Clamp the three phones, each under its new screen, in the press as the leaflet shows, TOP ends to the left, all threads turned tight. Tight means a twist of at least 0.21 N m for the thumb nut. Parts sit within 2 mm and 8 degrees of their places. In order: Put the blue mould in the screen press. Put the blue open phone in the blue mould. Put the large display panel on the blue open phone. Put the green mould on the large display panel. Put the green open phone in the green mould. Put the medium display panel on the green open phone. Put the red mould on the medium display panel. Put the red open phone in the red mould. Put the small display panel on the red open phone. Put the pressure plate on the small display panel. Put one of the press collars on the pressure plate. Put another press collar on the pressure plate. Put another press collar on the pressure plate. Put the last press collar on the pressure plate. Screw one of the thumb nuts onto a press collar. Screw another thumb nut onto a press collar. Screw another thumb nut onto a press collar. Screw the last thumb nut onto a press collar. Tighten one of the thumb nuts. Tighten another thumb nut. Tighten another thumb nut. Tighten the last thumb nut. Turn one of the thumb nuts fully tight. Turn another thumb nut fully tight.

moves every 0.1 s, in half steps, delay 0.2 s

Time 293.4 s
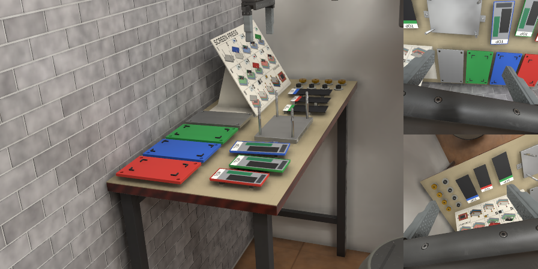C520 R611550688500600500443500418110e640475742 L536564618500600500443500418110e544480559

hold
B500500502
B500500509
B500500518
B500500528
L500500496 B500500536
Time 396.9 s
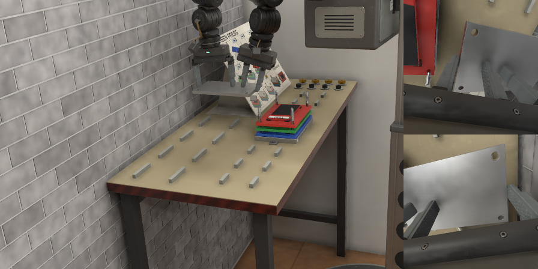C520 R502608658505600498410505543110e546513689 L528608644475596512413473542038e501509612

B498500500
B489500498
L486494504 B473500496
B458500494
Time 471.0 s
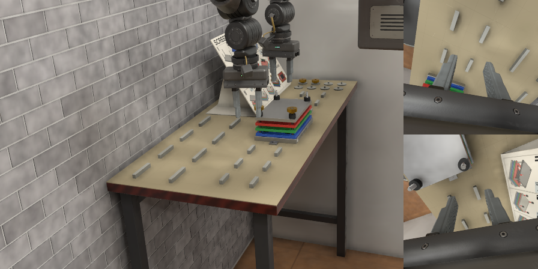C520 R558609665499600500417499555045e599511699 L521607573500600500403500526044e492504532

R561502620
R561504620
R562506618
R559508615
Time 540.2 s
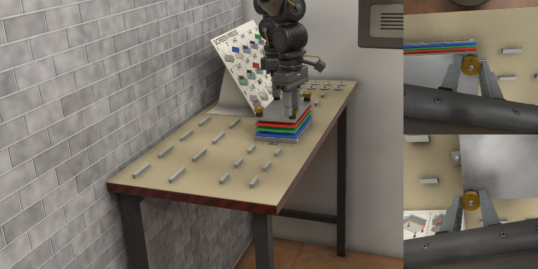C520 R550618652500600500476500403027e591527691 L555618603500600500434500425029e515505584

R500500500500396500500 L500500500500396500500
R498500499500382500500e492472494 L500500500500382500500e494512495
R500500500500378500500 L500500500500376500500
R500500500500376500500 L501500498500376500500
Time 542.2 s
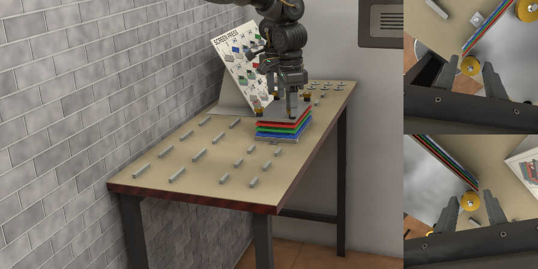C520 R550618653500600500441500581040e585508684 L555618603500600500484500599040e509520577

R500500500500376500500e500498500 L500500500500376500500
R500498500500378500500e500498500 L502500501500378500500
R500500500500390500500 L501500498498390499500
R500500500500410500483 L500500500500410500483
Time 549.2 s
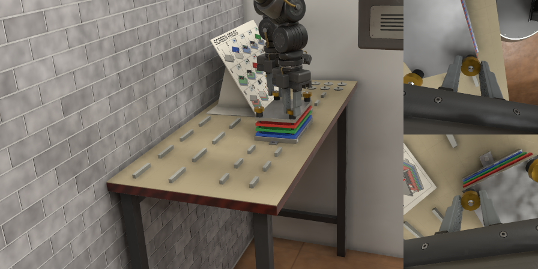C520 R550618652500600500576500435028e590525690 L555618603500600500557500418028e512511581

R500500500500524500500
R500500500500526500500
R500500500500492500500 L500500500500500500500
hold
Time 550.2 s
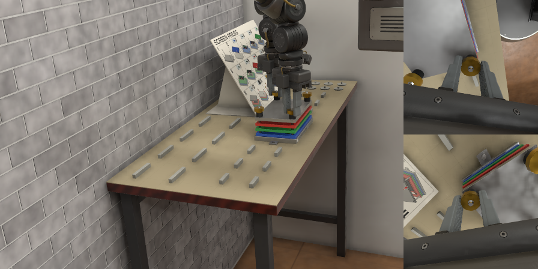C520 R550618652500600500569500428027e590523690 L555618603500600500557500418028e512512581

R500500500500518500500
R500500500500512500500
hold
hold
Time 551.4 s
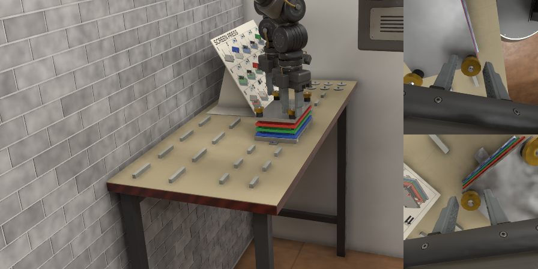C520 R550618652500600500560500420042e590524690 L555618603500600500558500418042e512512581

R500476500500422500500 L500478500500428500500
R501476498500416500500 L501476498500422500500
R501476498500414500500e496462498 L501476498500418500500
R500476500500412500500e497462496 L500476500500418500500
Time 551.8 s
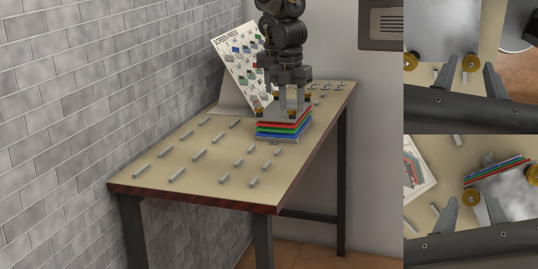C520 R550615652500600500587500452042e590521690 L555615603500600500584500446042e511511580

R500476500500412500500e498460495 L500476500500418500500e501480498
R501478498500412500500 L500476500500418500500
R506482497500412500500 L494482503500418500500
R514490494500412500500 L488490505500416500500
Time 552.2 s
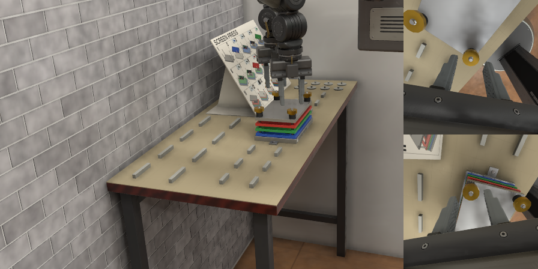C520 R550610652500600500599500512042e589513689 L555610603500600500600500502042e510508578

R517494493500414500500 L482496509500418500500
R520498492500414500500e500476496 L479500509500418500500
R521500491500412500500 L478500511500418500500
R522500489500412500500 L479500509500418500500
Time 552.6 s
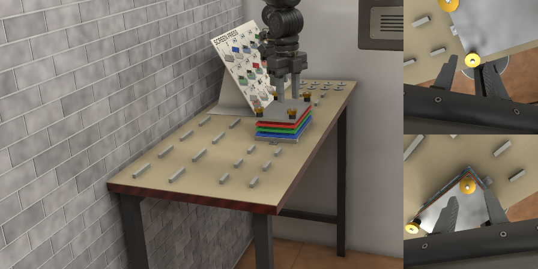C520 R553608651500600500573500569042e589508689 L552608605500600500581500558042e509507576

R523500490500412500500 L479500509500418500500e492504489
R523500490500412500500 L479500509500418500500e492502489
R523500490500412500500 L478498511500418500500e492504489
R522500489500414500500 L478500511500418500500e495506493
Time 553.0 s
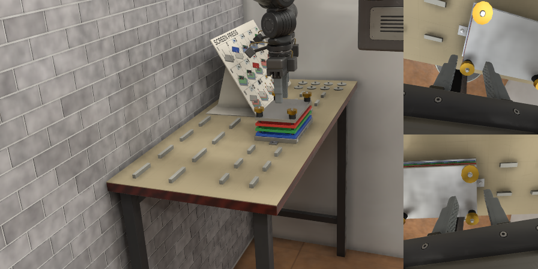C520 R557608649500600500517500599042e589504688 L547608607500600500534500594042e506509573

R522498489500414500500 L479500509500418500500e495506493
R522500489501412498500 L477500508500418500500e494512490
R522500489501412498500 L477500508500418500500e494512490
R522500489498412499500 L478500511500418500500
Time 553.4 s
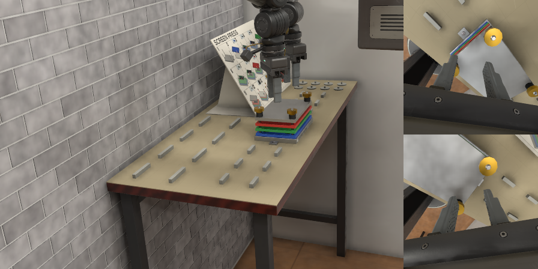C520 R562608647499600500456500590042e589501687 L543608609500600500476500597042e505509571

R521498491498412499500 L478500511500418500500
R523500492500412500500 L478500511500418500500
R523500492500412500500e503508506 L478498511500418500500
R522500489500414500500e504512509 L479500509500418500500
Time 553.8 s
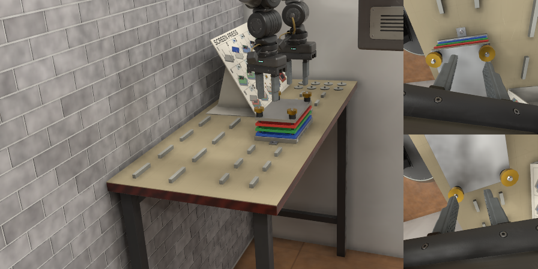C520 R566608645500600500411500546042e589498686 L538608611500600500425500567042e504512569

R523500490500412500500e500504500 L479500509500416500500
R521500491500412500500 L479502509500418500500e499496497
R515508492500412500500 L484508505500418500500e504490505
R509514496500414500500 L492514503500418500500
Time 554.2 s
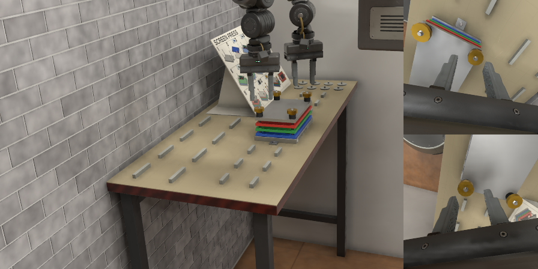C520 R571608643500600500401500485042e589499686 L534608613500600500401500513042e502515567

R503518499501420498500 L496516503500426500500
R500520500501430498500 L500520500500436500500
R500512500500456500500 L500512500500460500500
hold
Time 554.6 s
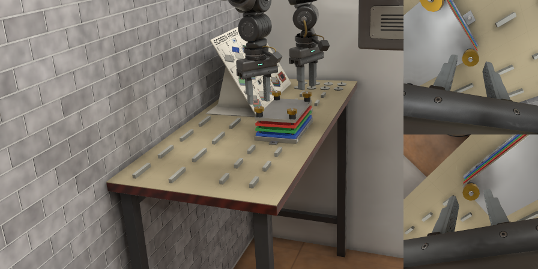C520 R573611642500600500427500432042e588500685 L532611614500600500409500459042e502516567

hold
hold
hold
R499512497 L500510500
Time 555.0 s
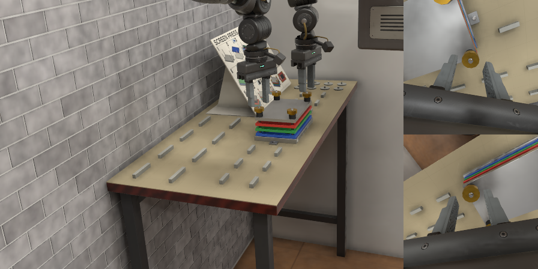C520 R573612642500600500436500423042e587501685 L532612614500600500414500448042e502518567

R501522498 L500522500
R501528498 L502528501
R500524500500504500481 L502526501500504500481
R500516500500534500500 L502516501500532500500e503502506
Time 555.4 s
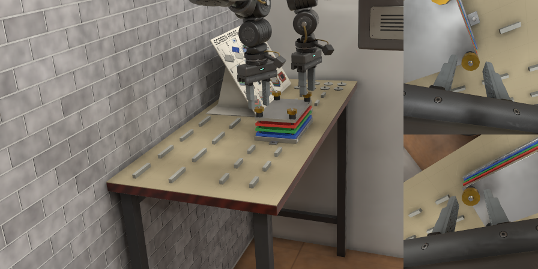C520 R573615642500600500436500423042e587503685 L532615614500600500414500449042e503520568

R500506500500566500500e507522513 L500506500500566500500e503486506
R500500500500592500500e511530517 L500498500500592500500
R500500500500604500500 L502498501500606500500
R500500500500610500500 L502498501500612500500e502476510
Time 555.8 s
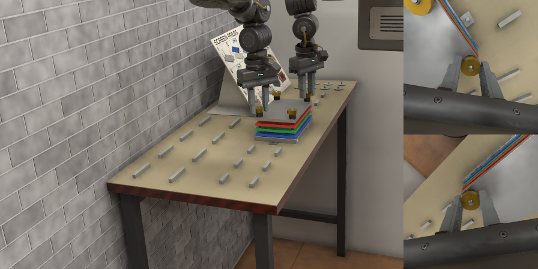C520 R573618642500600500415500447028e587508686 L532618614500600500403500478030e503521569

R500500500500614500494 L502498501500612500500
R500500500499614502500 L502498501500612500490
R500500500499614502500 L502498501500614500500e506470510
R502500501500612500500 L502498501500614500500
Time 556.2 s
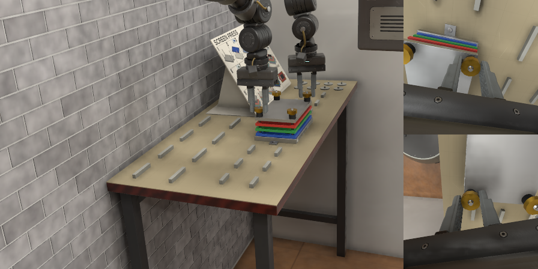C520 R573618642500600500403500523027e589512688 L532618614500600500416500554029e504516570

R502500501500612500500e502510501 L502498501500614500500
R502500501500614500500 L502498501500614500500
R503500499500612500500 L502498501500612500500e511474513
R503500499500612500500 L502498501500612500500
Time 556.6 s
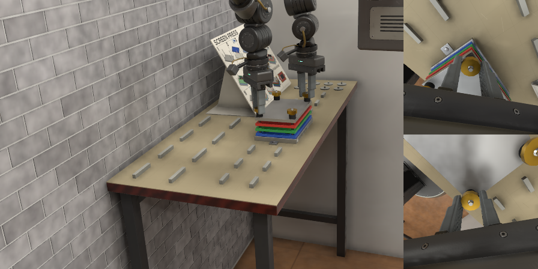C520 R573618642500600500449500586027e590515690 L532618614500600500481500598029e506511573

R503500499500612500500 L502498501500612500500e500494500
R503500499500614500500 L502498501500612500500
R503500499500614500500 L503498499500612500500e500498500
R503500499500612500500 L503498499500612500500e500500500
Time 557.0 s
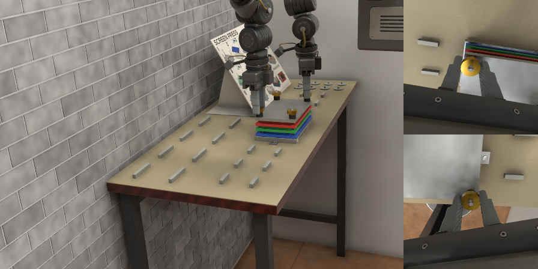C520 R573618642500600500527500596027e591518691 L532618614500600500558500582029e508508575

R503500499500610500500e497498496 L503498499500612500500
R501500498500602500500 L503498499500602500500e500502500
R501500498500586500500 L503498499500586500500
R501500498500552500500 L500498500500552500500
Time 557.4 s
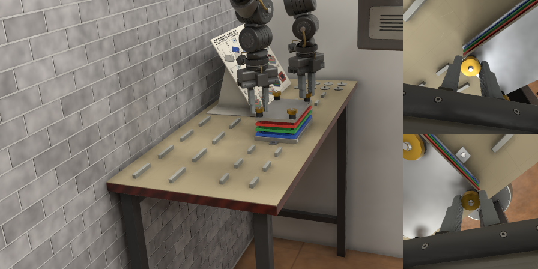C520 R573618642500600500588500548027e592520692 L532618614500600500599500516029e508507575

L500498500500520500500
hold
R501500498500500500500
hold
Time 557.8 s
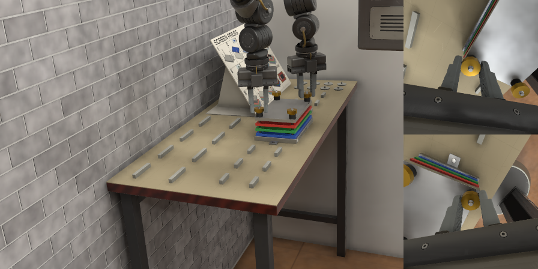C520 R573618642500600500598500518027e592520692 L532618614500600500599500484029e508507575

hold
hold
L500496500
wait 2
R501500498500514500500 L501496498500514500500
R501500498500528500500 L501496498500528500500
R501500498500536500500e500500500 L500496500500536500500e497502496
R501500498500536500500 L500496500500536500500e493512492
R501500498500536500500 L500496500500536500500
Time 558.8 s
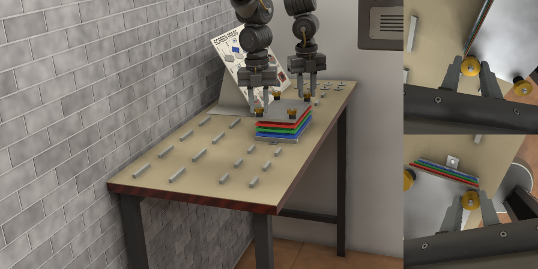C520 R573618642500600500600500509027e592521692 L532618614500600500597500475029e508507575

R501500498500536500500 L500496500500536500500
R500500500500492500500 L500500500500492500500
R502500501500478500500
hold
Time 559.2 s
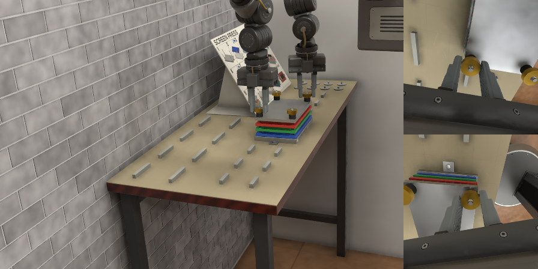C520 R573618641500600500599500484029e592521692 L532618614500600500587500451029e507508574

hold
hold
L500500500500514500500
L500500500500528500500
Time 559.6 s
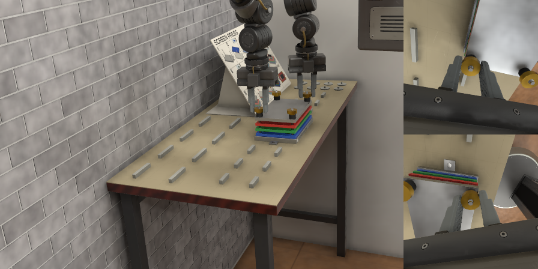C520 R573618642500600500600500494028e592521692 L532618614500600500592500460029e507509574

L500500500500536500500
L500500500500538500500
L500500500500538500500
L500500500500536500504e496508495
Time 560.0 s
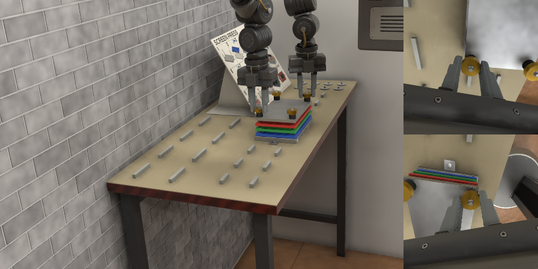C520 R573618642500600500600500494028e592521692 L532618614500600500582500443028e507508575

L500500500500536500500
L500500500502536501500
R500500500 L500500500500494500500
hold
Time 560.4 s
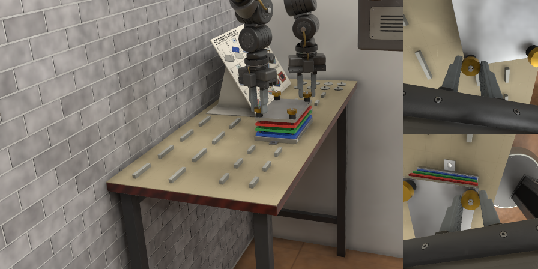C520 R573618642500600500600500494028e592521692 L532618614500600500565500424028e507509574

hold
hold
hold
R500500500500506500500 L500500500500508500500
R500500500500514500500 L500500500500514500500
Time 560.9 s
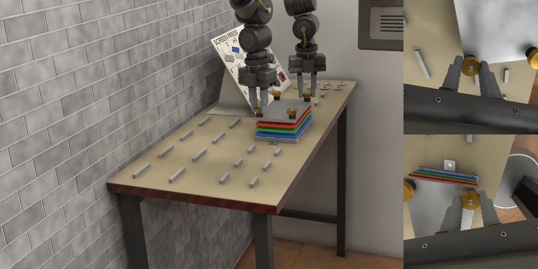C520 R573618642500600500600500494028e592521692 L532618614500600500570500428027e507509574

R500500500500518500500 L500500500500518500500
R500500500500518500500 L500500500500518500500
R500500500500514500500
L500500500500506500500
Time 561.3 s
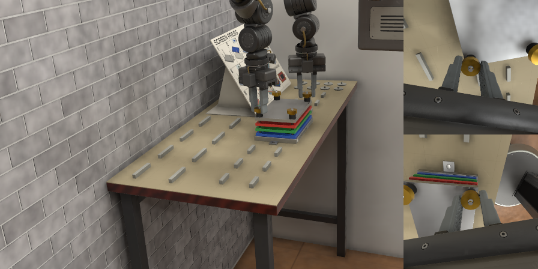C520 R573618642500600500599500486028e592521692 L532618614500600500564500423028e507509574

hold
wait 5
R500500500500502500514 L502502501500502500514
hold
hold
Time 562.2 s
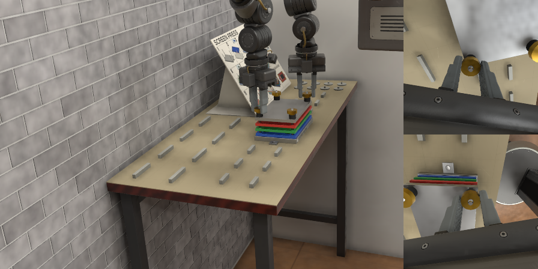C520 R573618642500600500598500482029e592521692 L532618614500600500561500421028e507508574

L500500500
hold
hold
hold
hold
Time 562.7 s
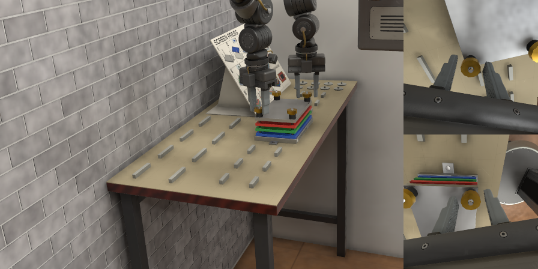C520 R573618642500600500598500482043e592521692 L532618614500600500560500420042e507509575

R500478500 L500478500
R502458501 L500454496
R510442507 L502436483
R522438518 L505436464
R536442535 L509444444e487446459
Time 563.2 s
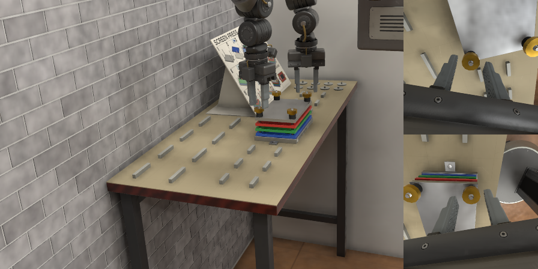C520 R573612642500600500598500482043e592518692 L532612614500600500560500420042e507505573

R547454547 L511456427
R551460554 L513462419
R551462554e569460545 L512462421
R544468546e561452534 L509468430
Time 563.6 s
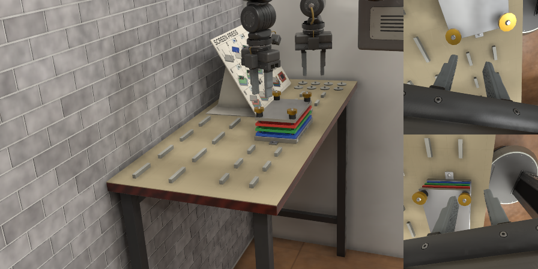C520 R581601650499600500598501482043e600509699 L534601601500600500560500420042e504494565

R534474534e546452520 L507474443
R519486519e525470509 L504486466
hold
hold
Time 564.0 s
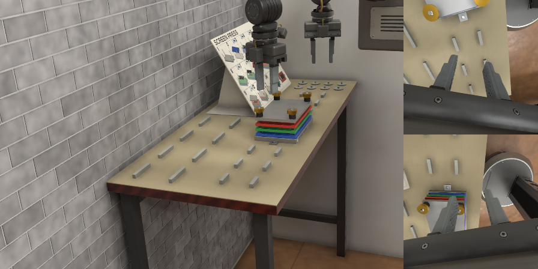C520 R589595658499600500598501482043e613500707 L536595588500600500560500420042e501488555

hold
R500500500
hold
hold
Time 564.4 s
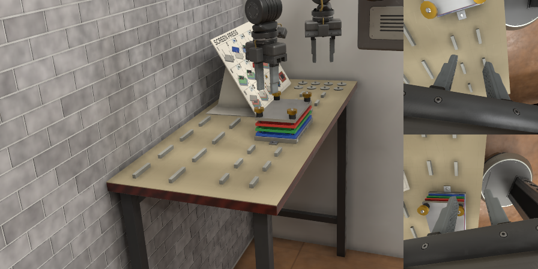C520 R589595659500600500598500482043e614498707 L536595587500600500560499420042e501488554

hold
hold
hold
hold
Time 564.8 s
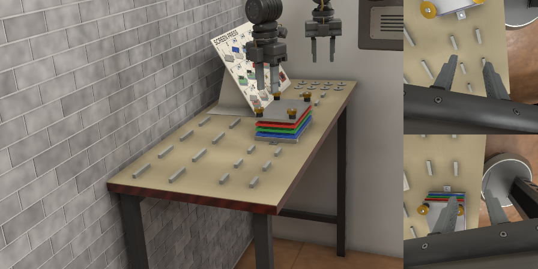C520 R589595659500600500598500482043e614498707 L536595587500600500560500420042e501488554

hold
hold
hold
hold
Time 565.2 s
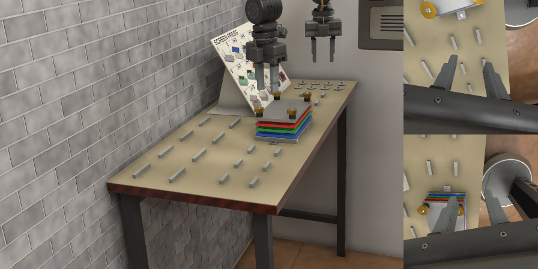C520 R589595659500600500598500482043e614498707 L536595587500600500560500420042e501488554

hold
hold
hold
hold
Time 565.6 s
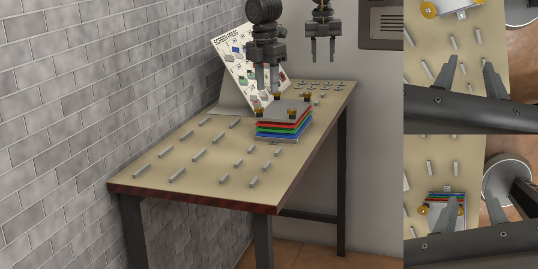C520 R589595659500600500598500482043e614498707 L536595587500600500560500420042e501488554

done
